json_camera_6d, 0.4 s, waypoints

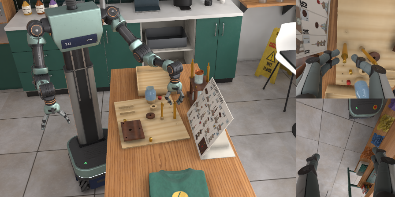R -534 148 1839, 4 83 55, 91 -25 32, 126, tips 0 -75 146, 12 74 147, -12 74 147. L 161 22 1943, 4 83 55, -97 15 -16, 28, tips 0 23 145, 12 -23 146, -12 -23 146. Base. Camera 1230, -4 -83 -55
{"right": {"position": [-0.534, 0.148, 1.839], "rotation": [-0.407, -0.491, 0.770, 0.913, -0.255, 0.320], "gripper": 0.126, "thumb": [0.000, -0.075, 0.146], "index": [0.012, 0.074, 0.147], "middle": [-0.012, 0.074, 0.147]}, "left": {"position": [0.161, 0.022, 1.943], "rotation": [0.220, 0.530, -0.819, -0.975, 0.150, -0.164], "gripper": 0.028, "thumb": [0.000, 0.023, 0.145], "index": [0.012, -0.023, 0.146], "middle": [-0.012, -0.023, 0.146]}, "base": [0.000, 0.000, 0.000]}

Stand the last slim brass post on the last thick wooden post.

{"right": {"position": [-0.534, 0.148, 1.839], "rotation": [-0.407, -0.491, 0.770, 0.913, -0.254, 0.320], "gripper": 0.126, "thumb": [0.000, -0.075, 0.146], "index": [0.012, 0.074, 0.147], "middle": [-0.012, 0.074, 0.147]}, "left": {"position": [0.162, 0.038, 1.953], "rotation": [0.219, 0.528, -0.821, -0.975, 0.152, -0.163], "gripper": 0.009, "thumb": [0.000, 0.013, 0.144], "index": [0.012, -0.013, 0.146], "middle": [-0.012, -0.014, 0.146]}, "base": [0.000, 0.000, 0.000]}
